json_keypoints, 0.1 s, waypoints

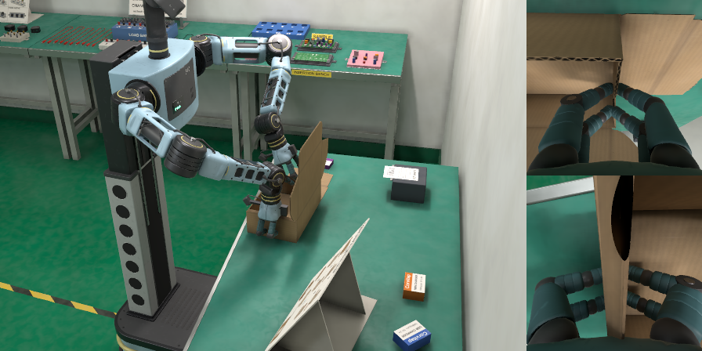R 468 -155 6, 0 -2 -100, 3 100 -2, 9, tips 19 -9 105, 19 16 109, -19 16 108, -19 -8 103. L 471 89 69, 46 -1 -89, 2 100 0, 0, tips 18 7 131, 19 -7 130, -19 -7 131, -19 2 128. Base. Camera 1018 -1605 1193, -31 79 -53, 94 35 -2
{"right": {"points": [467.8, -152.1, 126.4, 467.2, -169.1, 6.8, 468.0, -140.2, 6.2], "thumb": [18.7, -8.7, 104.8], "index": [18.6, 16.5, 108.8], "middle": [-18.6, 16.4, 108.0], "ring": [-18.6, -8.0, 102.9]}, "left": {"points": [415.4, 90.7, 175.8, 470.9, 99.4, 69.2, 470.5, 79.4, 69.3], "thumb": [18.1, 6.7, 130.8], "index": [18.6, -7.1, 130.1], "middle": [-18.6, -6.7, 130.9], "ring": [-18.6, 2.1, 127.7]}, "base": [0.0, 0.0, 0.000]}

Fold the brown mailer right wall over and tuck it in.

{"right": {"points": [469.1, -151.0, 113.1, 468.1, -168.0, -6.6, 468.8, -139.9, -7.2], "thumb": [18.7, -9.0, 104.8], "index": [18.6, 14.7, 107.6], "middle": [-18.6, 14.0, 106.0], "ring": [-18.6, -6.4, 101.8]}, "left": {"points": [420.5, 91.4, 177.8, 473.1, 100.9, 69.9, 472.7, 80.9, 69.9], "thumb": [18.2, -2.7, 126.7], "index": [18.6, 6.1, 123.9], "middle": [-18.6, 8.2, 124.2], "ring": [-18.6, -6.2, 124.8]}, "base": [-0.2, 0.4, 0.001]}
